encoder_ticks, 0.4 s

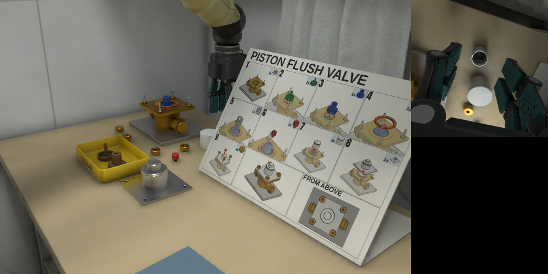R joints 107 -9 30 47 -29 -65 30, 960 95 82, 0 0 -100, 2 -100 0, 57. Torso joints 597. Camera 333 -757 437, 51 77 -38, 83 -55 0
3268,1946,2389,2581,1724,1305,2388,57,597

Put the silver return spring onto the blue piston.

3238,1939,2378,2569,1722,1325,2386,40,597
